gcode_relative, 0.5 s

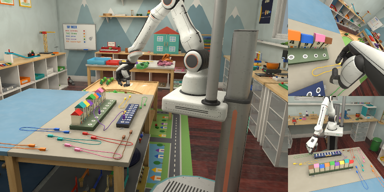R 619 -159 911, -4 -7 -100, 92 -39 0, 9, tips 24 45 155, 25 89 156, 9 62 105, -14 57 94, -30 55 84. Base. Camera -274 1303 1338, 43 -86 -28, -89 -45 2

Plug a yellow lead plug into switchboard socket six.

G91 G1 X28.4 Y-43.0 Z0.4 A3.4 B-5.2 C-30.9 S8.8
